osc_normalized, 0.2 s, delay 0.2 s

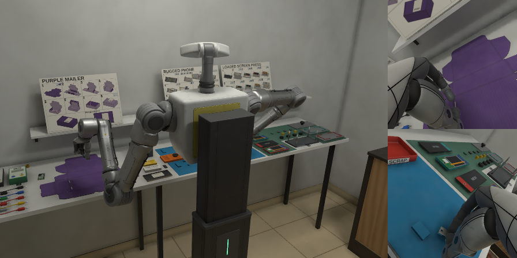R 419 -486 26, 10 4 -99, 36 -93 0, 0, tips 18 41 122, 19 59 124, 7 47 71, -11 44 63. L 457 459 155, 0 0 -100, -97 -24 0, 4, tips 17 -36 122, 19 -66 124, 7 -47 81, -11 -43 71. Base. Camera -1135 665 896, 83 -43 -35, -45 -89 2

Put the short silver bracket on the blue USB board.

[0.027, 0.080, 0.047, 0.001, -0.009, 0.489, 1.00, 0.000, 0.000, 0.000, 0.000, 0.000, 0.000, 0.000, 0.000, 0.000, 0.000, 0.000, 0.000, 0.000, 0.000, 0.000, 0.000, 0.000, 0.000, 0.91, 0.000, 0.000, 0.000, 0.000, 0.000, 0.000, 0.000, 0.000, 0.000, 0.000, 0.000, 0.000, 0.000, 0.000, 0.000]
